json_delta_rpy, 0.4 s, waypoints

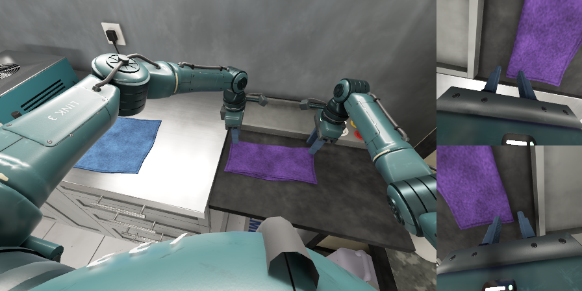R 611 -168 933, -3 12 -99, 100 6 -2, 36. L 592 84 932, -2 -11 -99, -100 -5 3, 36. Base. Head 15 48. Camera 106 20 1423, 65 17 -74, 26 -97 0

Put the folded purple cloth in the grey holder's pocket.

{"right": {"position": {"x": 1.5, "y": 1.0, "z": -19.8}, "rotation": {"roll": -1.2, "pitch": 2.9, "yaw": 0.7}}, "left": {"position": {"x": -2.2, "y": -0.4, "z": -19.9}, "rotation": {"roll": 0.3, "pitch": 3.2, "yaw": 0.8}}}
